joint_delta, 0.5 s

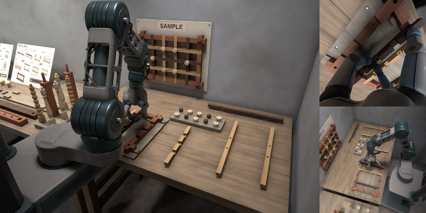R joints 74 -91 20 119 -13 40 -71, 410 -3 868, -4 16 -99, -11 98 16, 9, tips 0 -14 156, 115 0 145, 0 14 156, -117 0 143. Torso joints 570. Base. Camera -240 -612 1410, 71 51 -48, 56 -82 -3

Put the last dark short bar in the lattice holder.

R510515519504471472493491t500527482i494500504m500459465r507500505 B500500500
